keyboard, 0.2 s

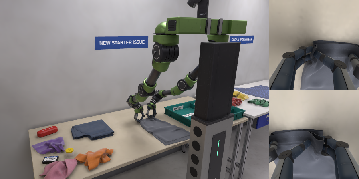R 158 788 1742, -6 100 -4, 86 7 51, 18, tips 0 -18 144, 12 17 146, -12 17 146. L 49 794 1679, 6 100 4, 86 -7 51, 0, tips 0 6 140, 12 -10 144, -12 -10 144. Base. Camera 815, 0 28 96, 100 0 0

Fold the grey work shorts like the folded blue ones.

R> d3 r3 z15 thumb 0 -4 -1 index 0 4 -1 middle 0 4 0
